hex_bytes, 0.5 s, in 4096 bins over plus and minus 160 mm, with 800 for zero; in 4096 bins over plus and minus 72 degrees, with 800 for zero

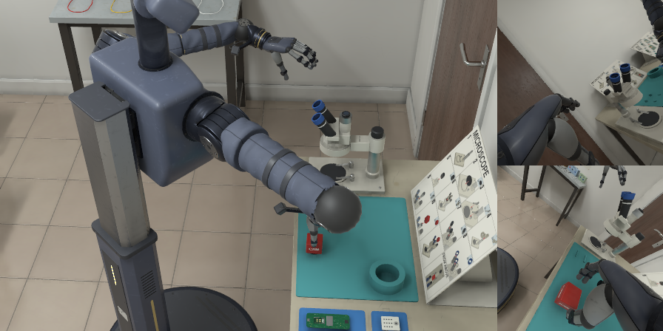R 144 1400 1296, 0 100 0, 14 0 99, 57, tips 15 11 124, 24 83 125, 6 83 125, -10 40 66, -22 39 60. L 123 1236 1834, 57 76 -31, -63 65 42, 96, tips 15 12 123, 21 -106 124, 4 -106 125, -13 -107 122, -28 -104 102. Base. Camera 2255, -2 66 75, 100 3 0

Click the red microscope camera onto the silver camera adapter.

7FA8169A68017FF7EA683800800800800800800800800800800800800800800800800800800800800800000800800800800800800800800800800800800800800800800800800
